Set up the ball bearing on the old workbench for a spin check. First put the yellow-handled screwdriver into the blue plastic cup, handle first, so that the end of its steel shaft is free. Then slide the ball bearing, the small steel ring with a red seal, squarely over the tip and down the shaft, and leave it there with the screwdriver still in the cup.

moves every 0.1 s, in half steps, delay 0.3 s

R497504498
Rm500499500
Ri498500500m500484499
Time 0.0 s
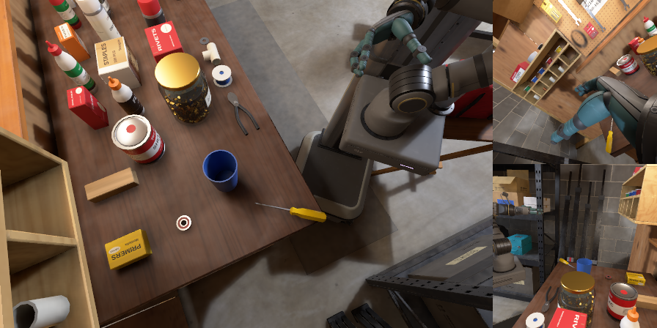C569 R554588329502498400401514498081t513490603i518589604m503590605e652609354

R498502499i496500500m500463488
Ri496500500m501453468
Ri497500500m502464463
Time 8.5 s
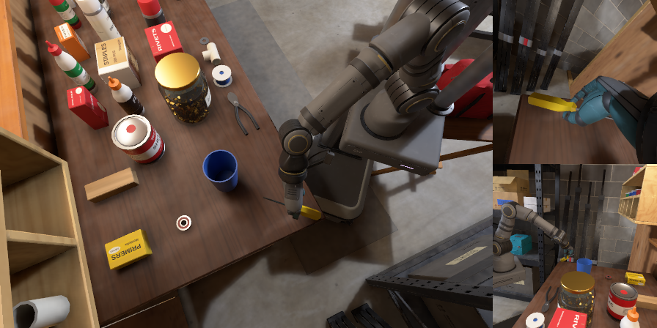C569 R523670286517599496479500402010t513525604i513557605m505538553e576592353

R487482508501504506500
R473460518502510511500t502518494
R455432530502518518500
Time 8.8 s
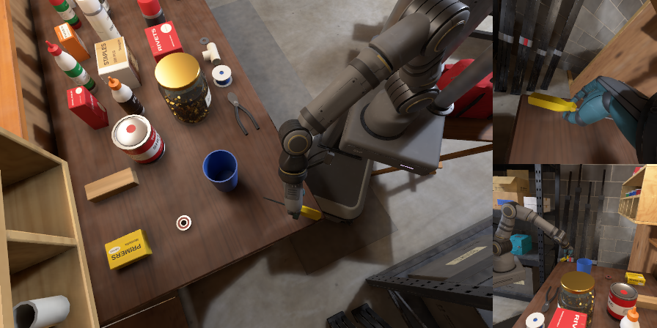C569 R523671286517599496479500402010t513525604i513556605m505538553e576592353

R444414536500522522500
R435404542500526524500
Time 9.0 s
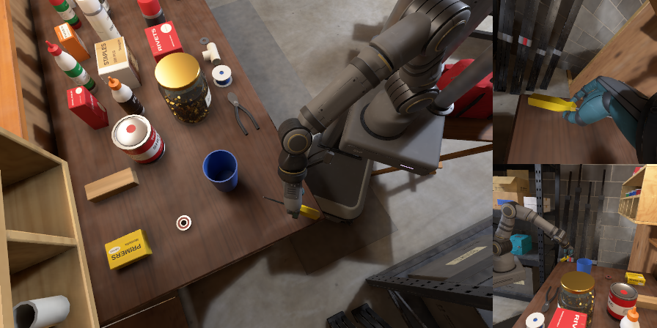C569 R522669286515599496478500402009t513525604i514556605m505538553e576592353

R431402545501528527500
R425404546501528527500
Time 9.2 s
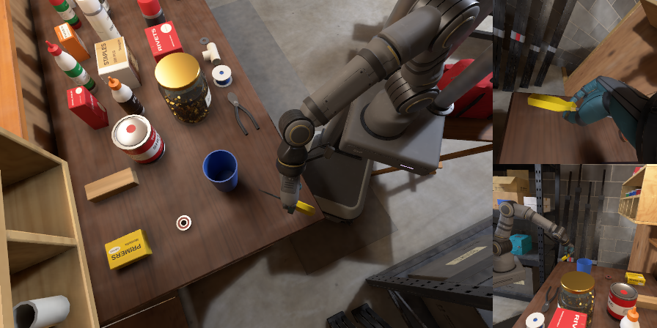C569 R518663289509599496473499404009t513525604i514556605m505538553e579590354

R423410549501528527500
R419416551501526527500
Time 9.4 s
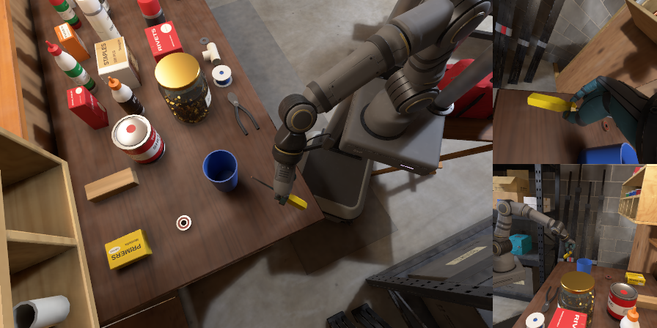C569 R512654293502600495466496406009t513525604i514556605m505538553e583589355

R415422553501528527500
R408432556502528528500
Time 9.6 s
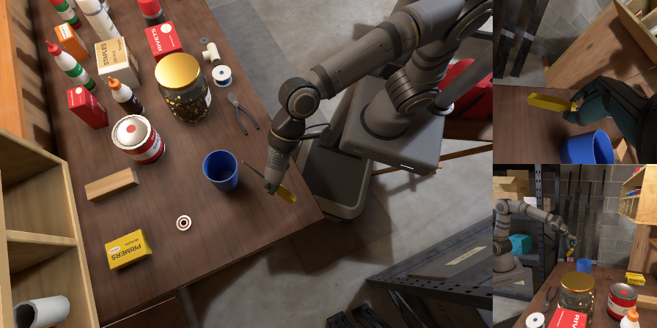C569 R505646297493600496458493409009t513525604i514556605m505538553e586588356

R404444558501530530500
R404462558501530530500
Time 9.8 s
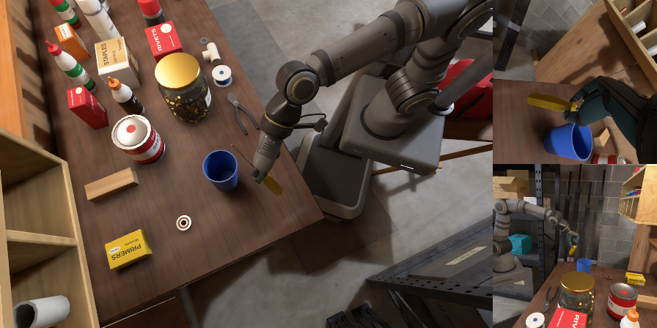C569 R498639301485599497452490413009t513525604i514556605m505538553e587588356

R411478555501530530500t503518494
R429492543500524524500
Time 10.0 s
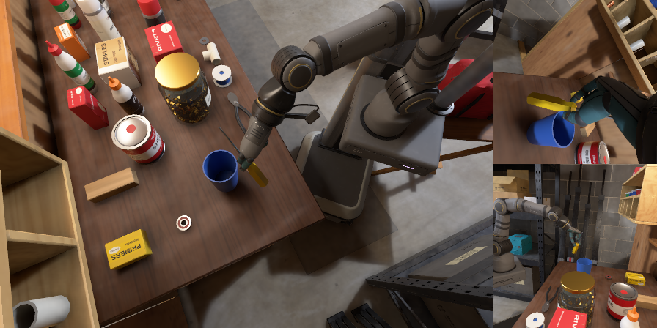C569 R490632306477597499446486417009t513525604i514556605m505538553e586588357

R449500533501518520500
R470504518501512513500
